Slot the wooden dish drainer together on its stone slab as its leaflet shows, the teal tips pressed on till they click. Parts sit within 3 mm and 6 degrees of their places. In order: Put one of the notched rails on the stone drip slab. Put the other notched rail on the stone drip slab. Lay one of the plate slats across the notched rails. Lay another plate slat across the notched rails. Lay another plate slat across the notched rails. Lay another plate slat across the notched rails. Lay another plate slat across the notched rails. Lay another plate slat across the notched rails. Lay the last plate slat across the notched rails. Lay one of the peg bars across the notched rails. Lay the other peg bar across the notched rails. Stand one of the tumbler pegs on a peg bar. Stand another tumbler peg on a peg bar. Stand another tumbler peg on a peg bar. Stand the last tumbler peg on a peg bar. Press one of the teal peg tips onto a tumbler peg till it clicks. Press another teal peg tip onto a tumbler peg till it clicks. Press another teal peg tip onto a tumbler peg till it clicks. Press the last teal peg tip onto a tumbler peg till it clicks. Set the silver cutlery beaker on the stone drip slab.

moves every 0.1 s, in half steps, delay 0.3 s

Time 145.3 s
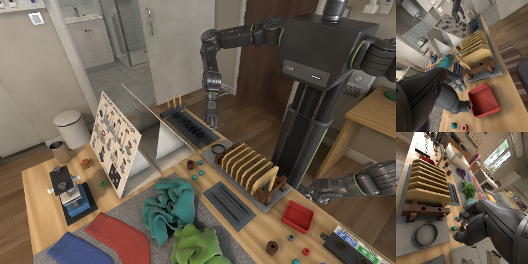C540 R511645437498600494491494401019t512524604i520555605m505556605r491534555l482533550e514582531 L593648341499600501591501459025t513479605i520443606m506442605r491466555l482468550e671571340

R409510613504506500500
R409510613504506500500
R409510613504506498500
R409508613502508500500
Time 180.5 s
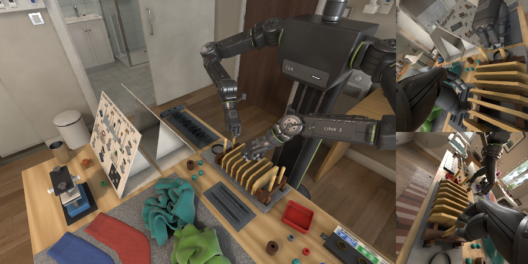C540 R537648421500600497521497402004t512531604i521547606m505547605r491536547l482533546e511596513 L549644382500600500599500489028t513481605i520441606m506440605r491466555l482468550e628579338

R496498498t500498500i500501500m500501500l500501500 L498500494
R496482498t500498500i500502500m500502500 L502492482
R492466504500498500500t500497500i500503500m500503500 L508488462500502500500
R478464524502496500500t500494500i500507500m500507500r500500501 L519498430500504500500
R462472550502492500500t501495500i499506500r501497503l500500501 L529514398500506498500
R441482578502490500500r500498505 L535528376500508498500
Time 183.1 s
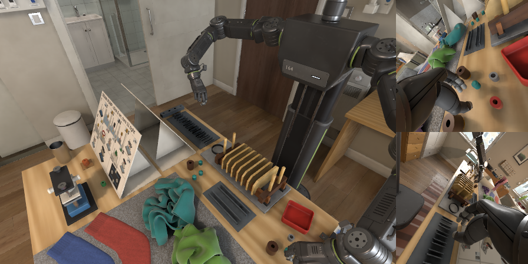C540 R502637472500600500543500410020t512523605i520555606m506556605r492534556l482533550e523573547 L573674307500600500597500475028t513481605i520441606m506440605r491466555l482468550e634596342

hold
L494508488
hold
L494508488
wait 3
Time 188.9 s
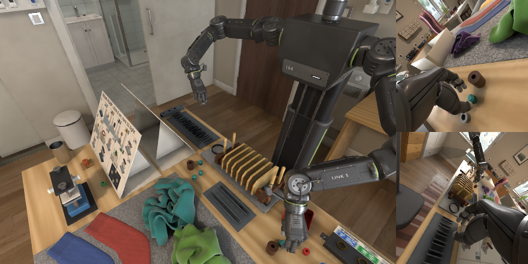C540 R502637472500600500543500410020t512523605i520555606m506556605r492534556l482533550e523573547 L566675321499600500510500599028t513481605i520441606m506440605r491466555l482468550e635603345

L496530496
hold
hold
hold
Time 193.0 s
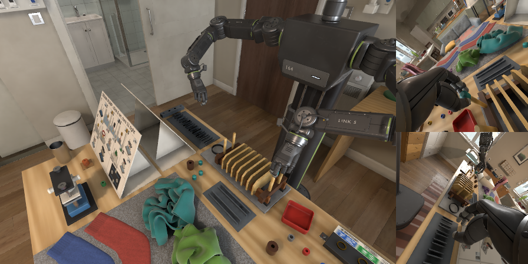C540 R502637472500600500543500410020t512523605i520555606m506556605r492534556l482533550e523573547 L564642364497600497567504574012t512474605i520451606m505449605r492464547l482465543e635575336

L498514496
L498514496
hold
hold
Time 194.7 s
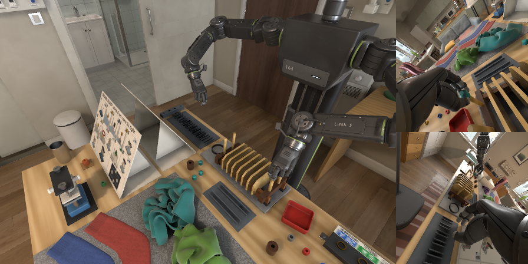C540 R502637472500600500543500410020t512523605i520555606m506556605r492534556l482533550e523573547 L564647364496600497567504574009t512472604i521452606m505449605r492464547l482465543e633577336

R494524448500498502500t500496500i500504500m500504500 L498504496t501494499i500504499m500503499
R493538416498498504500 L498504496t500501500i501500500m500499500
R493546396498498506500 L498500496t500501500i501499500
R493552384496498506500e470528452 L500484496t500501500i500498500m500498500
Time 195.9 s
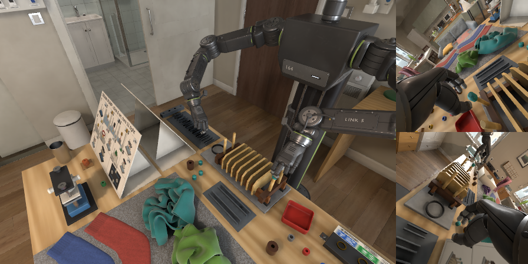C540 R501655432494600496547500412028t512519605i520559606m506560605r492534556l482533550e510592515 L567640362497600498575504566029t512481604i520440605m505439605r492466551l482466546e641572335

R485558374496496510500 L542502472500550498500l500500501e620480517
R485556378496498510500 L542500472500550498500l500500501
R487556388496498510500 L542502470500550498500l500500501
R487556416 L542502470500548498500
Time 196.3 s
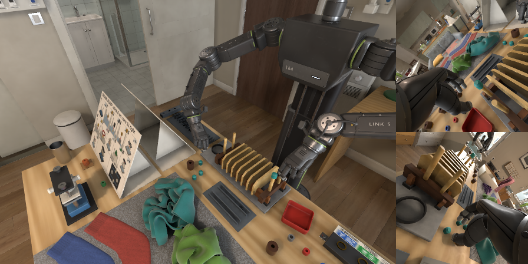C540 R500664411491599495549500413028t512519605i520559606m506560605r492534556l482533550e510599495 L574639358497600498590503544029t513481604i520440605m505440605r492466555l482467549e655569336

R486554446 L542502470500548498500
R486542472 L540500472500550498500e604508543
L540500472500550498500
L540502470500550498500
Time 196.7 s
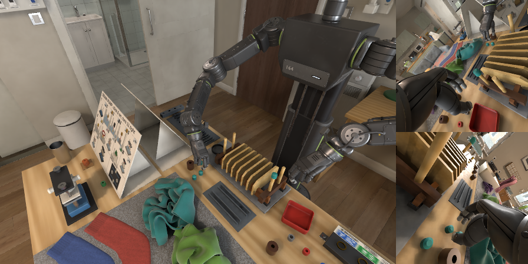C540 R500672397488599493550500413028t512519605i520559606m506560605r492534556l482533550e515605478 L582639353498600498598502517029t513481604i520440605m505440605r492466555l482467550e668567338

L540500468500550498500
L540500468500550498500
L542500470500550498500
L542502472502550498500
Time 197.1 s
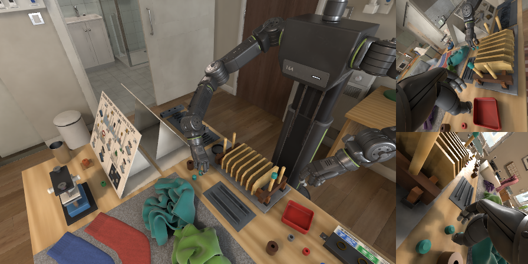C540 R500674396487599493550500413028t512519605i520559606m506560605r492534556l482533550e517606476 L590638349499600499599501489029t513481604i520440605m505440605r492466555l482467550e676568342

L542502472502550498500
L540500474502550498500
L536500474500548498500
L532502476500542498500
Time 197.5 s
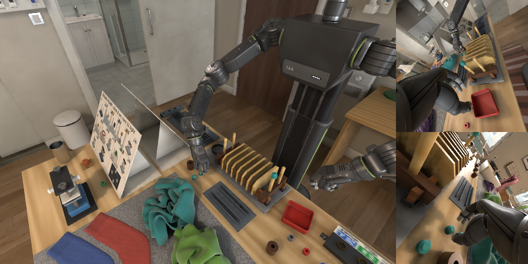C540 R500674396486599493550500413028t512519605i520559606m506560605r492534556l482533550e517606476 L597638344499600499592500462029t513481604i520440605m505440605r492466555l482467550e680568344

L526502480500534498500
L516502486500522498500
hold
hold
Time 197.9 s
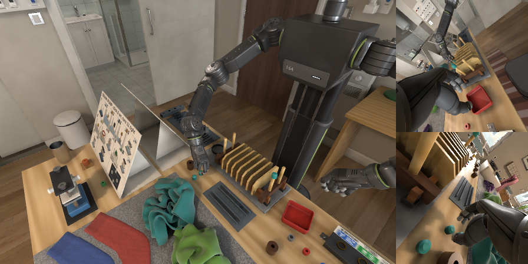C540 R500674396486599493550500413028t512519605i520559606m506560605r492534556l482533550e517606476 L604638341499600499580500440029t513481604i520440605m505440605r492466555l482467550e680568344

hold
hold
R486522496
R486534496
R486544496
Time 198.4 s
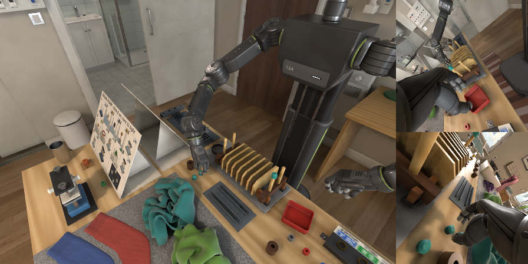C540 R500674396486599493550500413028t512519605i520559606m506560605r492534556l482533550e516606476 L605637340500600499577500436029t513481604i520440605m505440605r492466555l482467550e680568344

R486544496
R486534496
hold
hold
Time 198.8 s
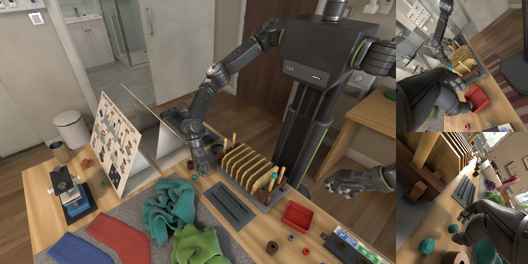C540 R500679396487599493550500413028t512519605i520559606m506560605r492534556l482533550e519608474 L605637340500600499577499436029t513481604i520440605m505440605r492466555l482467550e680568344

R486510494
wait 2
R486512494t500507500i500494500m500495500
hold
R486512494t500507500i500493500m500495500
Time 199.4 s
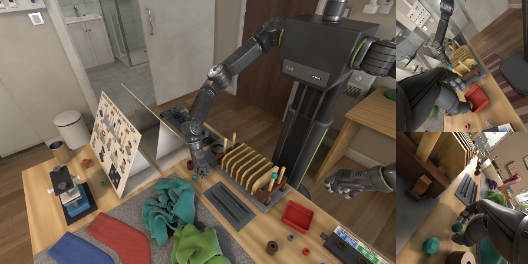C540 R500681396487599493550500413028t512519605i520559606m506560605r492534556l482533550e520609473 L605637340500600499577499436029t513481604i520440605m505440605r492466555l482467550e680568344

Rt500505500i500493500m500495500
Rt500505500i500493500m500495500
Rt500500499i500498499m500495500
Rm500494500
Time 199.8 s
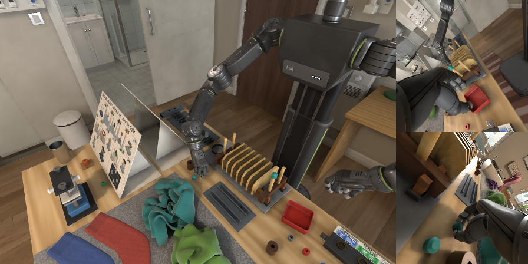C540 R500681396487599493550500413015t512526605i520553606m506554605r492534556l482533550e520609473 L605637340500600499577499436029t513481604i520440605m505440605r492466555l482467550e680568344

R486506494t501505499i499495499m500499500
R488486494t501511498i499493499m499499499r500500499e468476548
R488458494t501514497i499492498m499498498r500500497l501500498
R492424498
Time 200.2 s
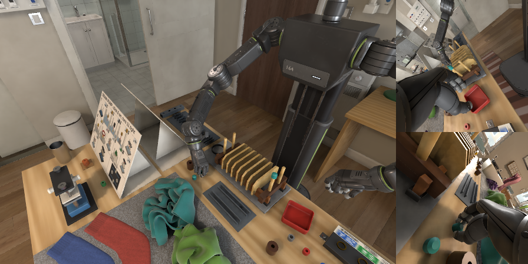C540 R500681396487599493550500413013t512524605i520551606m506549606r492534556l482533550e520609473 L605637340500600499577499436029t513481604i520440605m505440605r492466555l482467550e680568344

R498400502t502511497i498492497m500496498
R514388512500500498500t503512497i498491498m500496498r500500498l501500498
R534388524500498496500t503513496i498491497m500495498r500500498
R556398536500498494500t503515496i498490497r500500498l500500498e459430608
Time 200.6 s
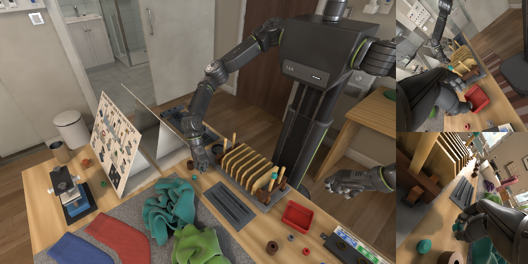C540 R500670396486599493550501413011t511527605i521550606m505550605r492533553l482533548e514603479 L605637340500600499577499436029t513481604i520440605m505440605r492466555l482467550e680568344

R572410547498498494500m500495498r500500498l500500498
R584420555498500492500r500500498
R588426557498500492500r500500498l500500498
R580436551500500492500
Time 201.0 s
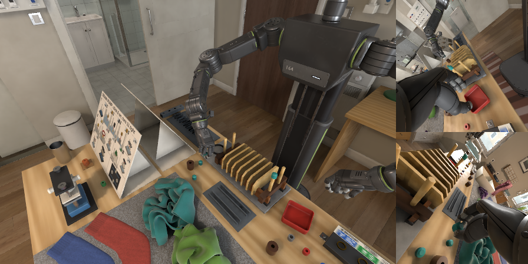C540 R509651401487599492550500413010t511527605i521550606m505550605r492533551l482533546e508594491 L605637340500600499577500436029t513481604i520440605m505440605r492466555l482467550e680568344

R568450543500498492500
R544482528r500501499l500501499
R522508516
R506520506
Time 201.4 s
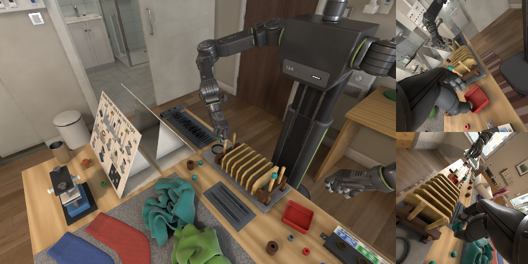C540 R523640410490599491550497413010t511527605i522550606m505550605r492533549l482533544e506589502 L605637340500600499577499436029t513481604i520440605m505440605r492466555l482467550e680568344

Rt504511497i497491497m500497499r500501499l500501499
hold
Rl500501500
Rt503511497r499501500
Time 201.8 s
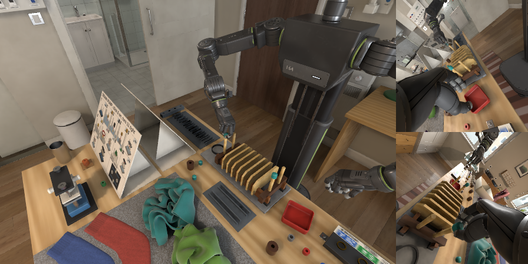C540 R527641412492599491550496414010t511527605i521550606m505550605r492534548l482534543e507589505 L605637340500600499577499436029t513481604i520440605m505440605r492466555l482467550e680568344

hold
R492506498
R492510498
R492512498
R492514498
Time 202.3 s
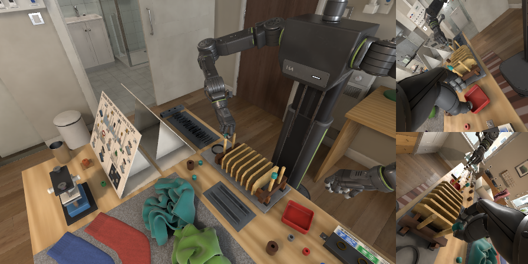C540 R527641412492599491550496414011t512527605i521550607m505550605r491535548l482535543e507589505 L605637340500600499577499436029t513481604i520440605m505440605r492466555l482467550e680568344

R492514498
R492514498
R494514498
R494514498
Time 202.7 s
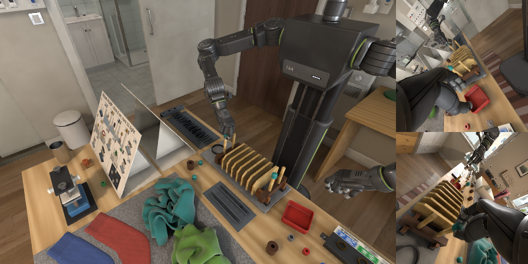C540 R527642412492599491550496414011t512527605i521550607m505550605r491535548l482535543e507590504 L605637340500600499577499436029t513481604i520440605m505440605r492466555l482467550e680568344

R494512500
hold
hold
Rt501511497i498491497
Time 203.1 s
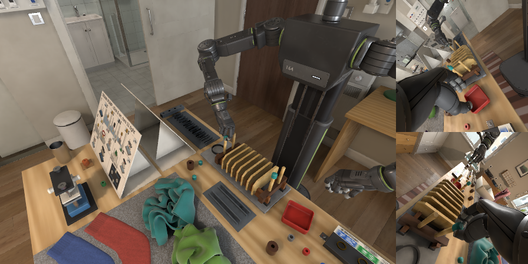C540 R527644412492599491550496414011t512527605i521550607m505550605r491535548l482535543e507591504 L605637340500600499577499436029t513481604i520440605m505440605r492466555l482467550e680568344

hold
hold
R494508498t503516495i498489496m500495498
R494510498t503520493i497487495m499493497
R494514498r500501499
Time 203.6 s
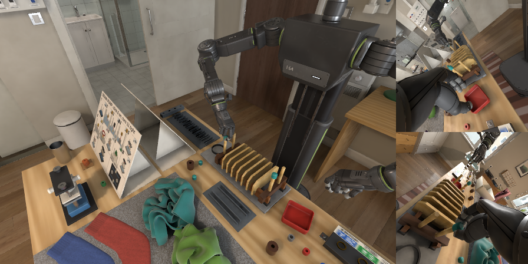C540 R527644412492599491550496414011t511527605i520550607m505550605r491535548l482535543e507591504 L605637340500600499577499436029t513481604i520440605m505440605r492466555l482467550e680568344

R492516498t504523491i497486494m499492496
R492518498t505525490i497484494m500491495
R494520500t506527489i497483493m500490495
R494522500t506526489
